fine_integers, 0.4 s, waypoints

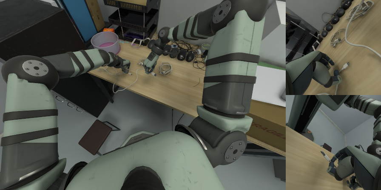R 471 -193 842, -1 1 -100, -39 92 1, 0, tips 15 33 90, 16 44 92, 5 38 53, -8 36 47. L 596 -75 775, 2 -1 -100, -73 69 -3, 10, tips 14 -23 90, 15 -54 91, 5 -37 62, -9 -34 55. Camera 117 -23 1283, 45 -16 -88, -33 -94 0
47149,-19254,84208,6171,-30727,-185,0,1476,3271,9042,1598,4425,9173,542,3787,5270,-819,3630,4722,59620,-7492,77487,-12368,28709,-339,961,1415,-2318,8980,1464,-5413,9109,523,-3664,6224,-860,-3361,5549

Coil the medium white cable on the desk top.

47148,-19225,84214,6171,-30726,-179,0,1656,4697,8152,1878,3035,8183,541,3739,5308,-817,3598,4711,59306,-7450,76756,-12377,28700,-356,1030,1425,-2303,9091,1418,-5570,9182,520,-3637,6228,-821,-3365,5537
